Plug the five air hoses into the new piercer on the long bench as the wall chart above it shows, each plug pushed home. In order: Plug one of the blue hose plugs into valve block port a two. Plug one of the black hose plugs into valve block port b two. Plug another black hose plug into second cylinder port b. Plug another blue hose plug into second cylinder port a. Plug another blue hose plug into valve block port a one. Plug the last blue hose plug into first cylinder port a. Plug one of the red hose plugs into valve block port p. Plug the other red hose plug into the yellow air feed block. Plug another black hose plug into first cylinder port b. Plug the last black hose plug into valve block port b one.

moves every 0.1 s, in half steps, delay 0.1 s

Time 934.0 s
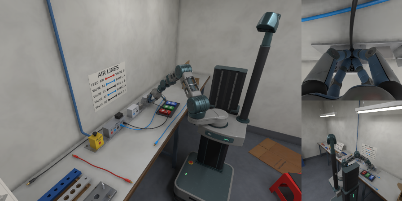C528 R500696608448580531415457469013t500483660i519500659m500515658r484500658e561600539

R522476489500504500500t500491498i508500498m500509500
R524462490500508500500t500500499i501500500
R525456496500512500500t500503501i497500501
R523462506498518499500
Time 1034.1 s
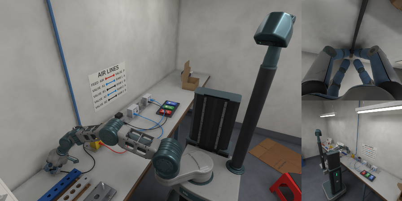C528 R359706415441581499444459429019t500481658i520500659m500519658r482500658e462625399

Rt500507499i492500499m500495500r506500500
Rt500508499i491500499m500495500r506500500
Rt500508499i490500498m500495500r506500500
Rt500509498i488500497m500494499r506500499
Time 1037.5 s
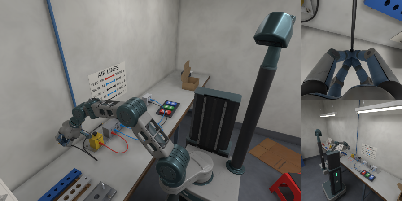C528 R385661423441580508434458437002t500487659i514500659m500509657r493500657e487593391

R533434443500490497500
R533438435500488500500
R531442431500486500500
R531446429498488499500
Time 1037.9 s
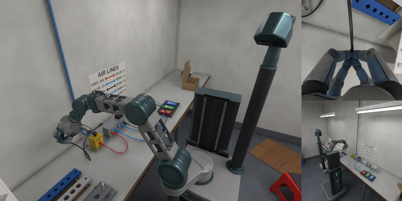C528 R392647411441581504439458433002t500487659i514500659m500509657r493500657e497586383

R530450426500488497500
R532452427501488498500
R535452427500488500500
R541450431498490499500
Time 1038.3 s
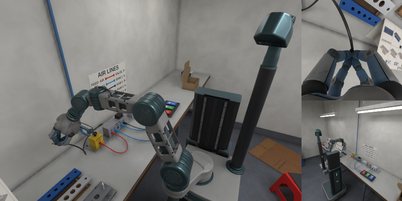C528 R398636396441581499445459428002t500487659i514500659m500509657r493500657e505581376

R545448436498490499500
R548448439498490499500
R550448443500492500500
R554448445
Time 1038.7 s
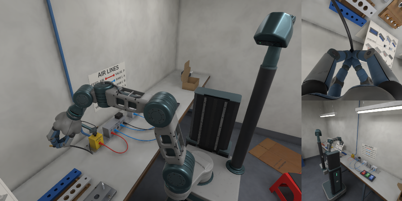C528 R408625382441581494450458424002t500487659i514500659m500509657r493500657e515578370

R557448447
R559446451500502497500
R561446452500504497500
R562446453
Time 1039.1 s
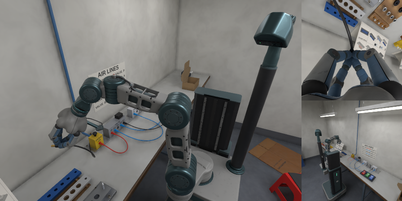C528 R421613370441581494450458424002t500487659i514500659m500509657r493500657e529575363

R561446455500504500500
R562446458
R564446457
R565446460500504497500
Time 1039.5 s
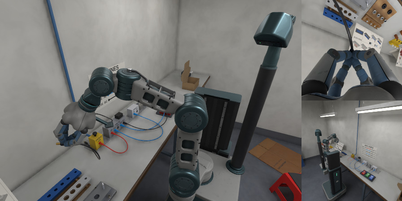C528 R433603361441580495449458425002t500487659i514500659m500509657r493500657e538575360

R564448465
R560452464500502500500
R555454470500502500500
R551458470
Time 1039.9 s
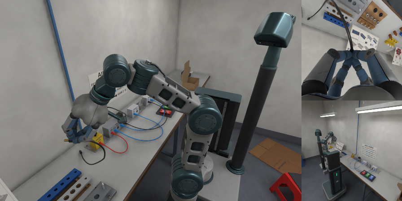C528 R446592354441581496447458426002t500487659i514500659m500509657r493500657e546575358

R545464475501502498500
R541468477
R537470479500502500500
R529474484
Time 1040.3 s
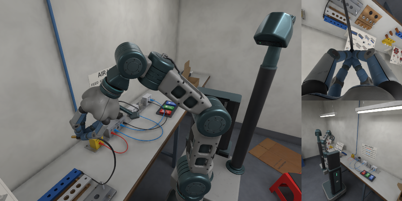C528 R456584348441581497446458427002t500487659i514500659m500509657r493500657e550575356

R523482485
R514490490
hold
R499500502500502497500
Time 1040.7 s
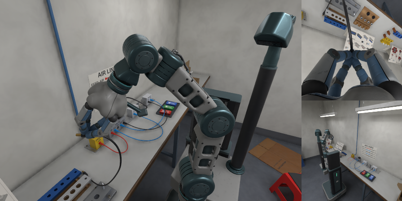C528 R462580345441580498446458427002t500487659i514500659m500509657r493500657e552575355

hold
R501500498500500500500
hold
hold
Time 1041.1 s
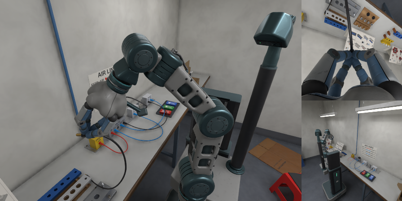C528 R462580345441581498445458428002t500487659i514500659m500509657r493500657e551575355

hold
hold
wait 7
R493494507500502503500
R484488516501502506500
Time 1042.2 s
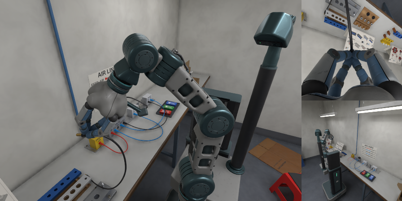C528 R461579345441580498445458428002t500487659i514500659m500509657r493500657e551575355

R477482525500504507500
R474476530500506510500
R466470537501508513500
R460466546501508516500
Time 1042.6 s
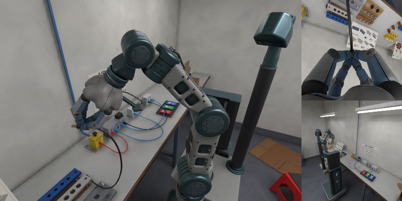C528 R456575350436577500445455429002t500487659i514500659m500509657r493500657e549575356

R456462555500510517500
R453460563501510520500
R454458565502512521500
R453458570502512521500
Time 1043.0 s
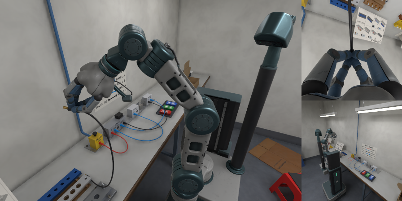C528 R447567362427568506447449433002t500487659i514500659m500509657r493500657e543575358

R456460572501512520500
R456464576501514516500
R460466577502516511500
R465466578503518510500
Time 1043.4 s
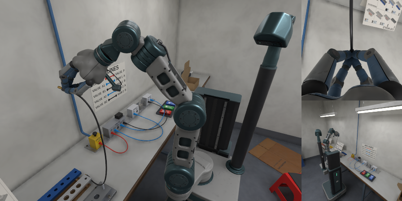C528 R437558378420559514447443437002t500487659i514500659m500509657r493500657e536575363

R468470583501518508500
R472474588501518508500
R478476590503518507500
R488478590503518507500
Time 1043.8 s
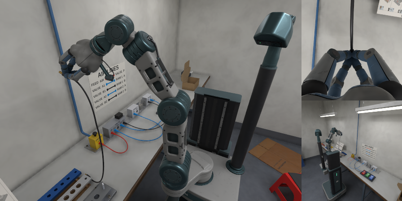C528 R430552398420554526442440445002t500487659i514500659m500509657r493500657e522576371

R497484591503520507500
R506486592503520507500
R515490589502520504500
R524492591500520503500
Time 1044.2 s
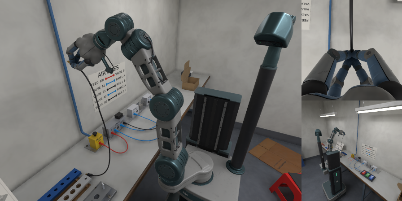C528 R431549415422550537438439451002t500487659i514500659m500509657r493500657e519576376

R529496587500520500500
R533498577500518500500
R533500567500516500500
R533502557500516500500
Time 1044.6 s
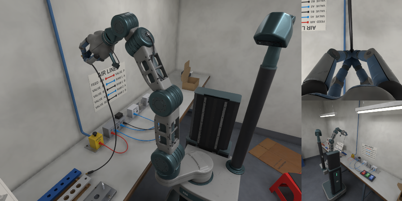C528 R437548433427550547432438460002t500487659i514500659m500509657r493500657e519575382

R528502547500514500500
R523502536500510500500
R515500523
R506500509
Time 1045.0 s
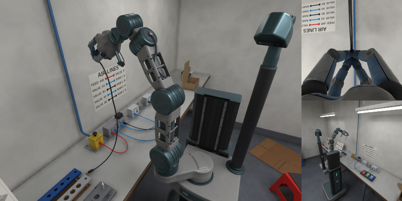C528 R443549443431550553429438466002t500487659i514500659m500509657r493500657e521575384

hold
hold
hold
hold
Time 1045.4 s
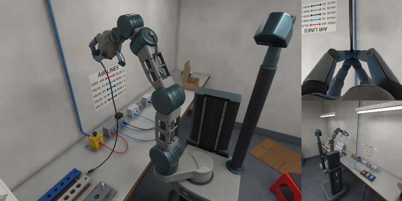C528 R443549443431550553429438466002t500487659i514500659m500509657r493500657e521575384

hold
hold
hold
hold
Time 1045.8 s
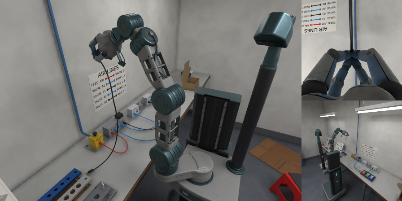C528 R443549443431550553429438466002t500487659i514500659m500509657r493500657e521575384

hold
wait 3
R509504511500502500500
R519506525500506500500
R530510541500508500500
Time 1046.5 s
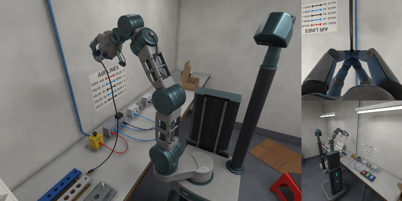C528 R445549445432550554428438467002t500487659i514500659m500509657r493500657e522575384

R535514547500508500500
R544518558500510500500
R552520569500514500500
R557522575500516500500
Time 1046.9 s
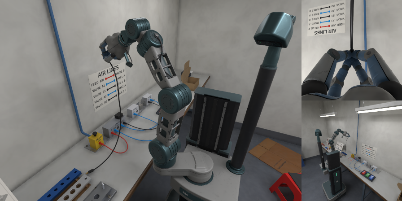C528 R452552456436549559427438472002t500487659i514500659m500509657r493500657e527576387

R561526580500516497500
R562530583498516499500
R559534583500516500500
R557538582500516500500
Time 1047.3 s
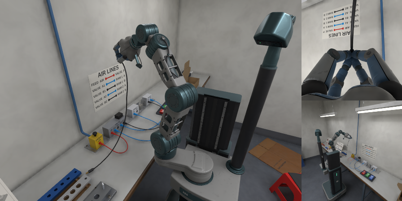C528 R465558473443550565424438481002t500487659i514500659m500509657r493500657e534578392

R554540580498516499500
R554546580498516499500
R551550577501516498500
R548554578498508496500
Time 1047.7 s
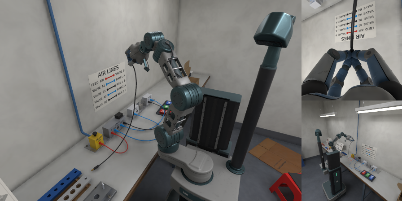C528 R478569492452550572422439491002t500487659i514500659m500509657r493500657e540580397

R545558578493502495500
R544562580492498494500
R538566571492494494500
R533572567492492494500
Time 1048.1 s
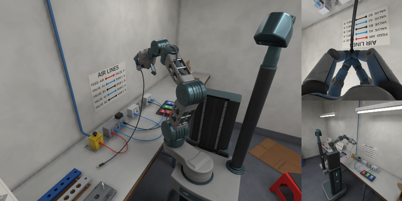C528 R486580506454555570419441493002t500487659i514500659m500509657r493500657e545579404

R532578569490494493500
R525580564490494493500
R519584560492494494500
R516588558492494494500
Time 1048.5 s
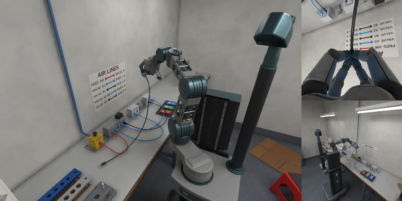C528 R492597520453561564417444493002t500487659i514500659m500509657r493500657e549577415

R511590557492494494500
R505592552490494493500
R503594551490494493500
R499596546493490493500e481498562
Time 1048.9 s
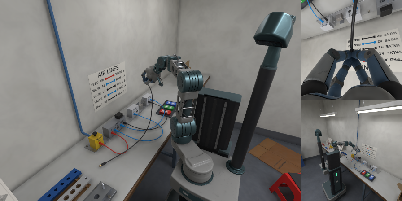C528 R494617532454568557415448493002t500487659i514500659m500509657r493500657e548575426

R494598543495488494500e477502564
R488598541495486494500e480506569
R487598540495484494500
R483598537495484494500
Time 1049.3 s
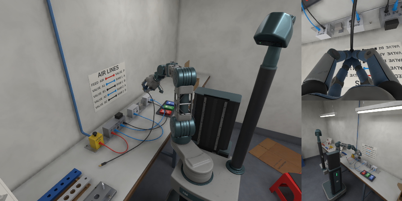C528 R493638541452572549414451487002t500487659i514500659m500509657r493500657e544576440

R480598532495484494500
R476600530496484492500
R475598529496484492500
R473594525496484495500
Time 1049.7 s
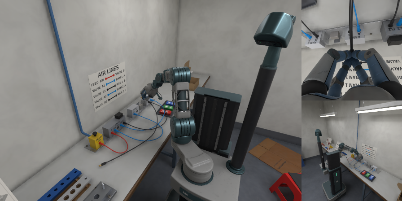C528 R489659548450577540413455479002t500487659i514500659m500509657r493500657e542581458

R472588522496484495500
R476576520496488495500
R480564515498490496500
R483548510498492496500
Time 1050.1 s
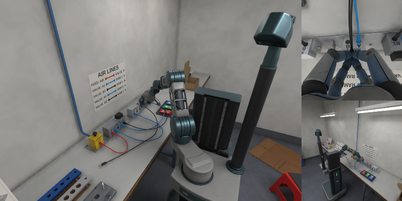C528 R484677552449580532414457472002t500487659i514500659m500509657r493500657e538589472

R487536508500494497500
R492520504
hold
R498498499500500500500
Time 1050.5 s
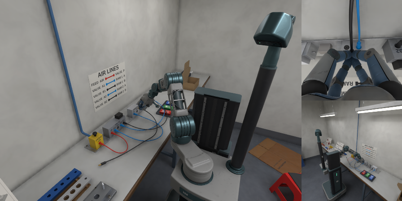C528 R481683554449581530415458469002t500487659i514500659m500509657r493500657e536595477

hold
hold
hold
Rt500538473m500477482r524500481
